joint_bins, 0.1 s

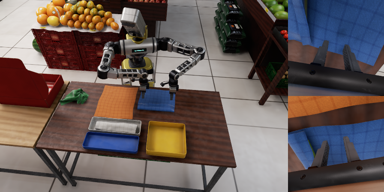R joints 91 16 -100 110 -99 82 18, 364 -5 36, 10 -2 -99, -97 23 -10, 34. L joints 94 55 -105 115 -98 75 -43, 417 214 37, 10 -2 -99, -96 24 -11, 33. Torso joints 341. Base. Camera 1439 -166 1159, -68 11 -72, 15 99 0

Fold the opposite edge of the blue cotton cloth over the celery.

128 128 130 128 132 129 128 78 130 128 129 129 132 132 127 77 128 128 128 128
